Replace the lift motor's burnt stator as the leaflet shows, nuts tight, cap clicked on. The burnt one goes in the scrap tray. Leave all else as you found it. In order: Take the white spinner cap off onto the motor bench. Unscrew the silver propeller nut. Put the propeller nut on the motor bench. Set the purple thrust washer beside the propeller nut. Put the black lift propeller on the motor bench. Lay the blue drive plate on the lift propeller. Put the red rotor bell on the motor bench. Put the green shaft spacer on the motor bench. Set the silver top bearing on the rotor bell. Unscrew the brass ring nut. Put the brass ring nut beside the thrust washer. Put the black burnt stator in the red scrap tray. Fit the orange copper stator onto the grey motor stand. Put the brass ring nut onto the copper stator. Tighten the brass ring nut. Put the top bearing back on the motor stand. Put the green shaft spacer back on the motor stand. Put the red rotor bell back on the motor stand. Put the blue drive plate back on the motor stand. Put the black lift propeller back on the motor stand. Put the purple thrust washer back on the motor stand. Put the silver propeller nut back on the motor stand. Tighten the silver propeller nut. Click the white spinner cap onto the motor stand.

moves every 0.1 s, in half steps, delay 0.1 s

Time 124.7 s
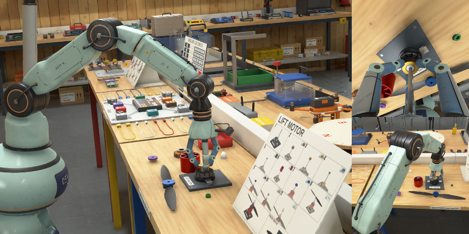C514 R513649677500600499432500426029t500478646i518511646m479510646e441543699

R500498500501390502500m518494492
R500498500501390502500
R500500500502390499500
R500498500502392499500
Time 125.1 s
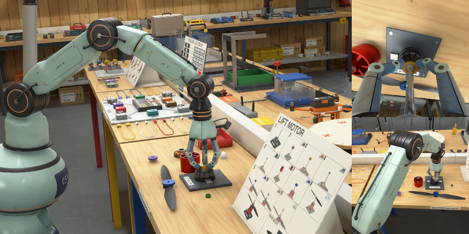C514 R513649677500600499499499400029t500478646i519511646m479510646e441543699

R499498498501392502500
R499500498501392502500
R500500500500390500500m517495493
R499498498500390500500
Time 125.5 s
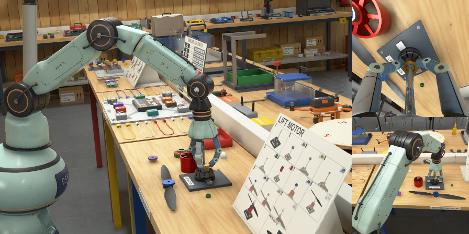C514 R513649677500600500579500439029t500477646i519510646m480510646e440543699

R499498498501392502500
R499500498501392502500
R499500498502392499500
R499498498502388499500
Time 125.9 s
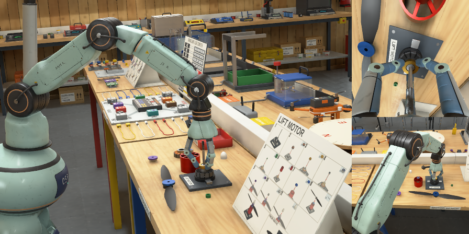C514 R512649677500600500599500517029t500478646i520510646m480511646e440543699

R499498498500390500500
R500500500498390501500
R500500500501390502500i482491491
R499500498501392502500
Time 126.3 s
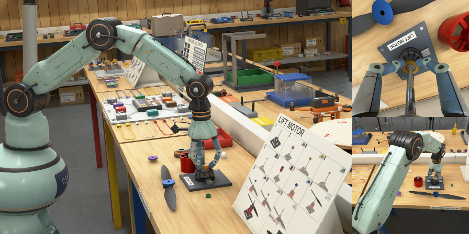C514 R512649677500600500553500585029t500478646i520510647m480511646e440543699

R499500498500392500500
R500498500500392500500
R500498500500390500500
R502500499500392500500
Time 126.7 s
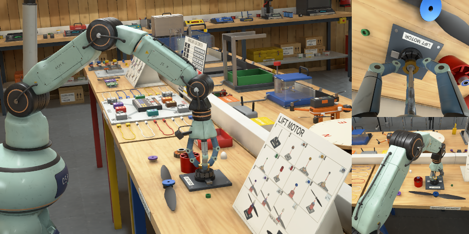C514 R513648677500600500484500599029t500478646i519511647m480511646e440543699

R500500500500390500500
R500498500500400500500
R500500500500436500500
R499500498500478500500
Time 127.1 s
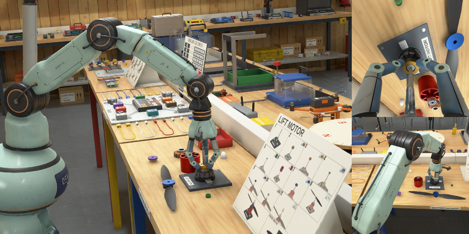C514 R513648677500600500415500553029t500478646i519511647m480511646e440543699

Rt500508497i485491493m515496494
Rt500507497i487492493m514497494
Rt500506498i490494495m511497496
R500500500500504500500t500502499i496498499m504499499
R500500500500506500500t500499500i501501500m499500500
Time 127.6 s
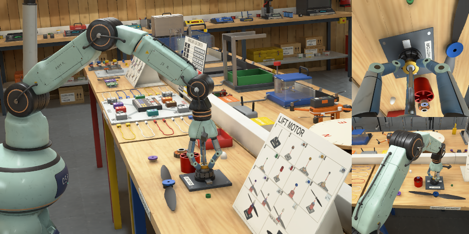C514 R513648677500600500413500549029t500478646i519511647m479512646e441543699

R499500498500508500500t500497500i502502500m497501500
R499500498500516500500t500496500i503502500m497502500
R500500500500550500500
R500500500500588500500t500499500
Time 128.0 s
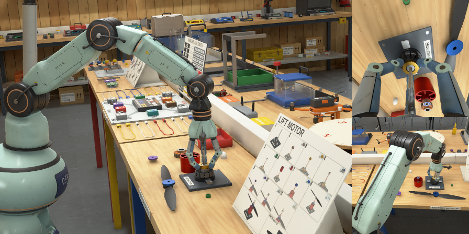C514 R513648677500600500420500560036t500474646i522513647m477513647e440543699

R500500500500604500500t500499500i503501500
R500500500498608501500t500499500i502501500
R498500501498610501500
R499500503499610498500t500499501
